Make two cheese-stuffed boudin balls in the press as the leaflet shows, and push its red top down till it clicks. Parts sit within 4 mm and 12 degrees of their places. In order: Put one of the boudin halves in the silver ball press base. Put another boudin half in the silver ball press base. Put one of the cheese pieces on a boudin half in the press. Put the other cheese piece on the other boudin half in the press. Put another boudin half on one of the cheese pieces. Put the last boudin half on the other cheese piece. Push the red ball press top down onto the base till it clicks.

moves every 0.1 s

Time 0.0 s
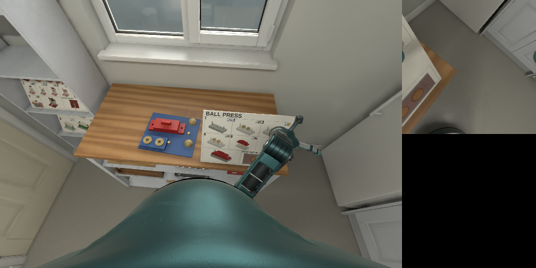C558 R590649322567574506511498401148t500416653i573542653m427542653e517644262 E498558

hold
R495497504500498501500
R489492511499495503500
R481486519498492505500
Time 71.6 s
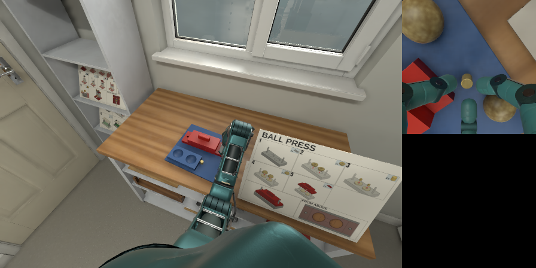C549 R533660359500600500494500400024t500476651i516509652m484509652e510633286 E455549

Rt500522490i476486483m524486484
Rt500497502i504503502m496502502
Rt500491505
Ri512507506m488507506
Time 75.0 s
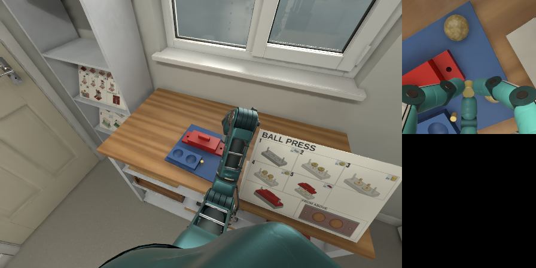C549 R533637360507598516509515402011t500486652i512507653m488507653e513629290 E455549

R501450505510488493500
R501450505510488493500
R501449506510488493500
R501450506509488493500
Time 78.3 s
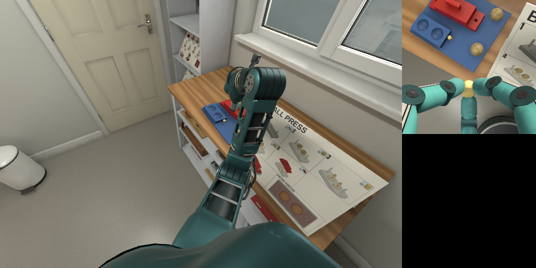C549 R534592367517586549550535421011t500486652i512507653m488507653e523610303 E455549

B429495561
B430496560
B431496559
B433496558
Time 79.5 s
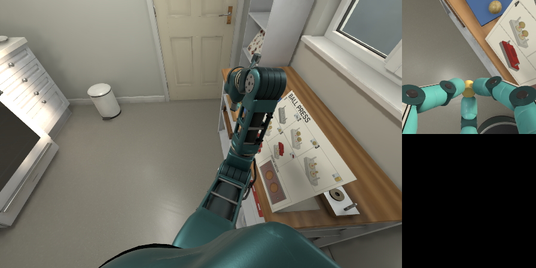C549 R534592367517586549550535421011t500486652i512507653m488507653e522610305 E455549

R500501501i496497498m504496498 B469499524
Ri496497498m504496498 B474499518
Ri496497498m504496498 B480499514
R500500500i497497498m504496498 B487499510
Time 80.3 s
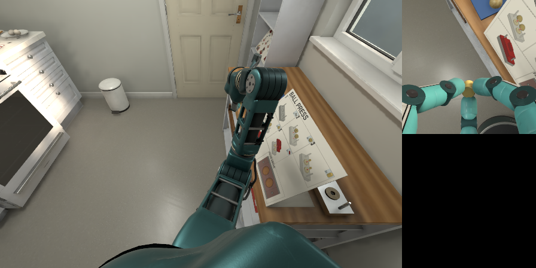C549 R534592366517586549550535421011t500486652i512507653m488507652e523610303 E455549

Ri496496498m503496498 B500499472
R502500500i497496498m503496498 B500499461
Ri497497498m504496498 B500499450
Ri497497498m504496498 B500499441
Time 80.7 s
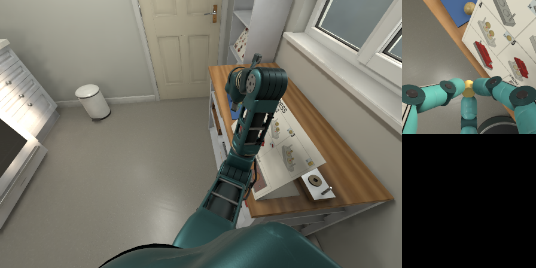C549 R535592367517586549550535421011t500486652i512507653m488507653e521610303 E455549

Ri497497498m504496498 B500499434
R501499499t500504498i497496498m504496498 B500499429
R501499499500501500500i497496498m504496498 B499499426
Ri497496498m504496498 B499499423
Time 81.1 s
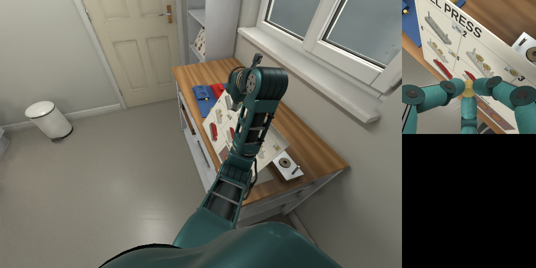C549 R535592366517586548550535421011t500486652i512507653m488507653e521610303 E455549

Ri497496499m504496498 B499499422
Ri497496499m504496498 B499499424
Ri497496498m504496497 B499499428
Ri496496498m504496498 B499499433
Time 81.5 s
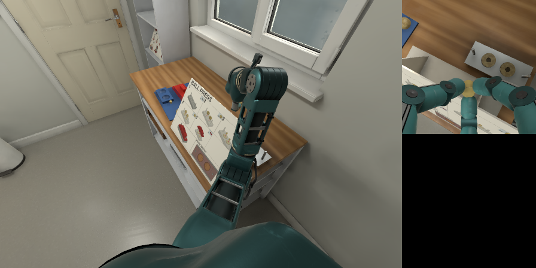C549 R535592366517586548550535421011t500486652i512507653m488507653e521610303 E455549

Ri496496498m504496498 B499499439
Ri497496498m504496498 B499499447
R499500500i497496498m504496498 B499499457
Ri497496498m504496498 B499499467
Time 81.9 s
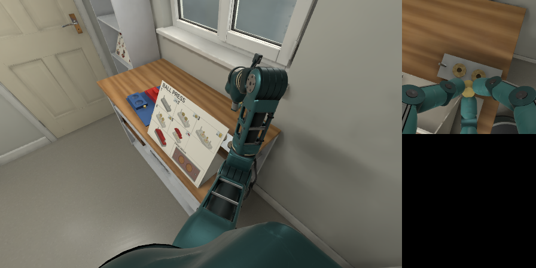C549 R535592366517586548550535421011t500486652i512507653m488507653e522610303 E455549

Ri497496498m504496498 B499499478
R499500500i497496498m504496498 B499499489
R498500500500499500500i497496498m504496498
Ri497496498m504496498
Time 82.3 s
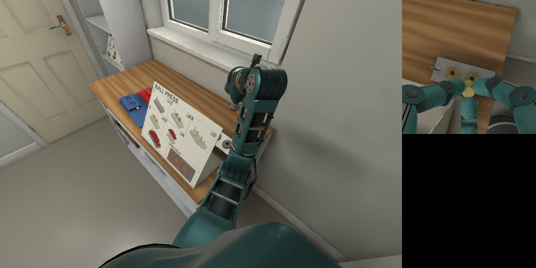C549 R534592366517586549550535421011t500486652i512507653m488507653e523610303 E455549

Ri497496498m504496498
Ri497496498m504496497
Ri497496498m504496497
Ri497496498m504496498
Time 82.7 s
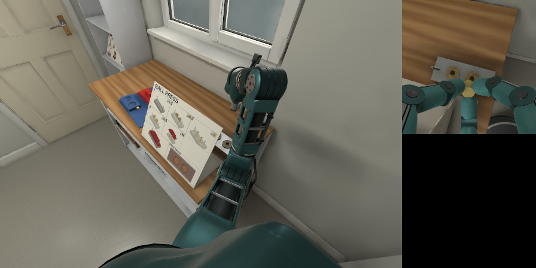C549 R534592366517586549550535421011t500486652i512507653m488507653e523610303 E455549

Rt500503499i497496498m504496498
Ri496496498m504496498
Ri497496498m504496498
Rt500504498i497496497m504496497 B500500500
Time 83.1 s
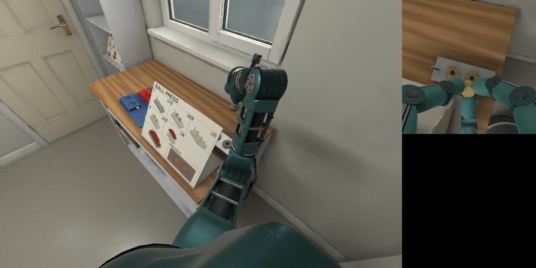C549 R534592366517586549550535421011t500485652i512507653m488507653e523610303 E455549

R500507501498498500500i497496497m504496497
R499517503495496500500i497496498m504496498
R499530505492494500500t500503499i497496498m504496498
R499541507489491500500i497496499m504496498
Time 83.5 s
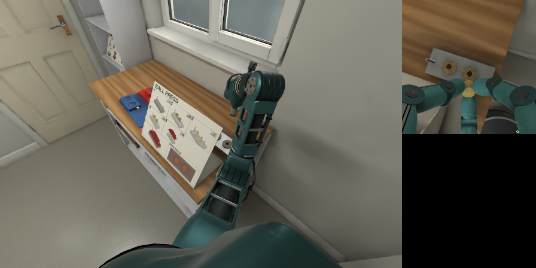C549 R534602368513590541556528422011t500486652i512507652m488507653e522612302 E455549

R499546508488490500500i497496499m504496498
R499548508487490501500t500504498i497496498m504496497
R499548508487490501500i497496498m504496498
R499548508487489501500i497496498m503496498
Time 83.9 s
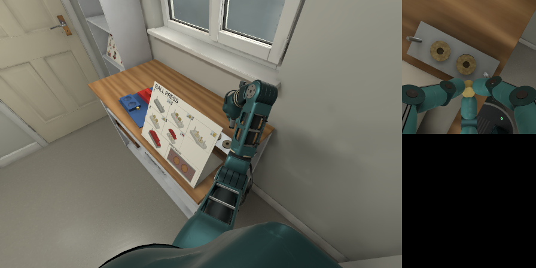C549 R533623371507597524568513428011t500486652i512507653m488507653e521615301 E455549

R499548509487489502500t500503499i497496498m503496498
R500548509487490502500i497496498m504496498
R500547508488492502500i497496498m504496498
R499546506489493502500i497496498m504496498
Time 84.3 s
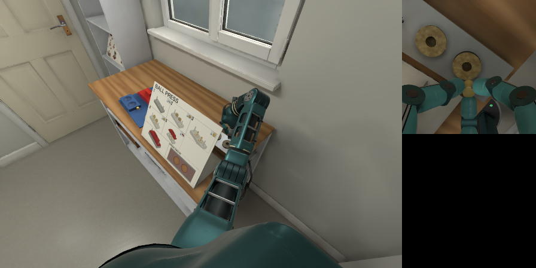C549 R533642374502600507576503436011t500485652i512507653m488507653e521611303 E455549

R499537503493495502500t500504498i497496498m504496497
R500527501497497501500i497496498m503496497
R500515500i497496498m503496498
Ri497496498m503496498
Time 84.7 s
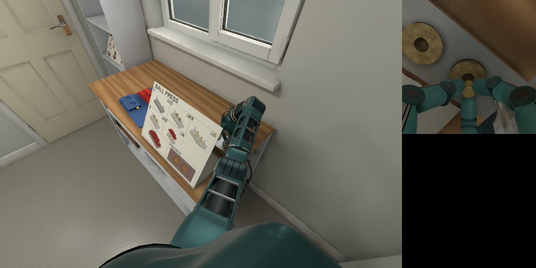C549 R533655375500600500580500440011t500486652i512507653m488507652e521609305 E455549

R500500500t500503499i497496498m504496498
Ri497496498m504496498
Ri497496498m504496498
R500503500i497496498m503496498
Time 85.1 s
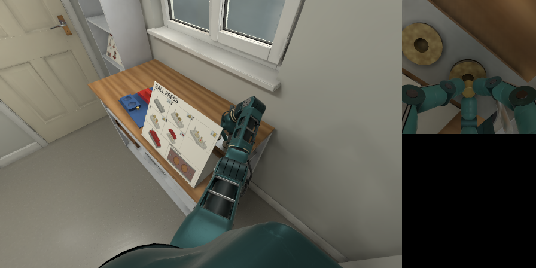C549 R533655375500600500580500440011t500485652i512507653m488507653e521609305 E455549

R500508501t500504498i497496498m503496498
R500510501i497496498m503496498
R499509501i497496498m503496498
R499506500t500503499i497496498m503496498
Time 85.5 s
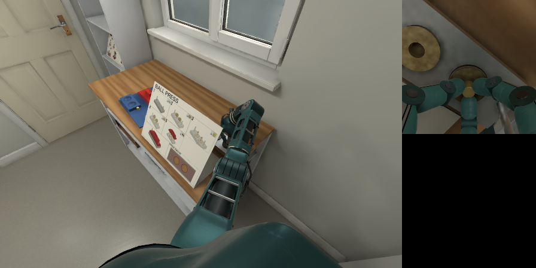C549 R533659375500600500580500439011t500486652i512507653m488507653e520610304 E455549

R500502500i497496498m503496498
Ri497496498m503496498
Rt500504498i497496498m503496498
Ri497496498m503496498
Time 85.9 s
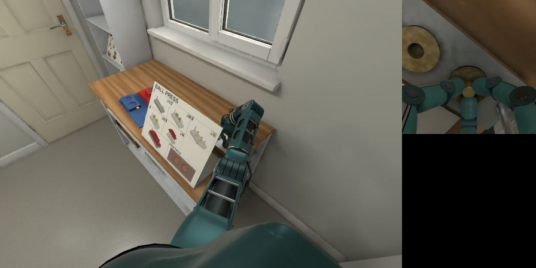C549 R533659375500600500580500440011t500486652i512507653m488507653e520610304 E455549

Rt500502499i499498499m501498499
Rt500499500i501500500m499500500
hold
Rt500498500i502501500m498501500
Rt500497500i502501500m498501500
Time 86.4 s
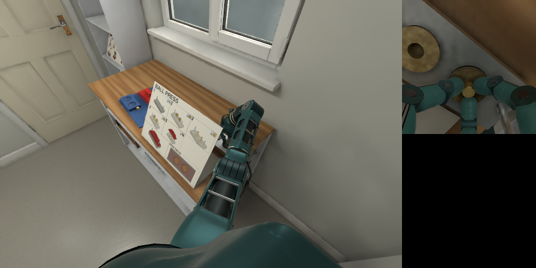C549 R533659375500600500580500439014t500484652i513508653m487508653e520610304 E455549

Rt500496500i504502500m496502500
Ri504502500m496502500
Rt500498500
hold
hold
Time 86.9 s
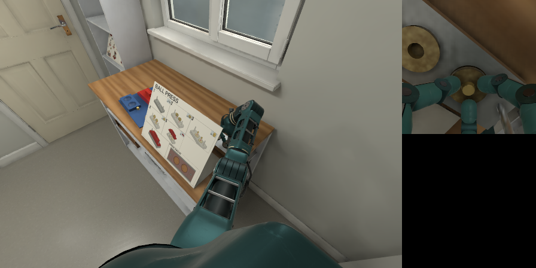C549 R533659375500600500580500439023t500480652i517510653m483510653e520610304 E455549

R500491500
R500480499501501500500
R500466498504502499500
R500456496507504498500
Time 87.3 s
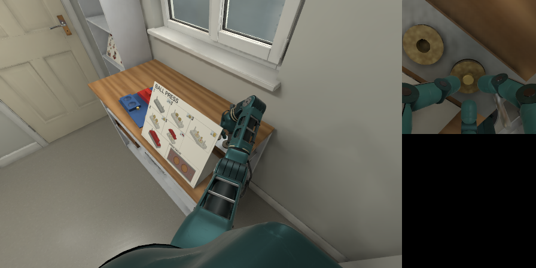C549 R533651375501600503579501438024t500480652i518510653m482510653e521610304 E455549

R500449495510506498500
R500447493511507498500
R500447492513508498500
R500448491514509498500
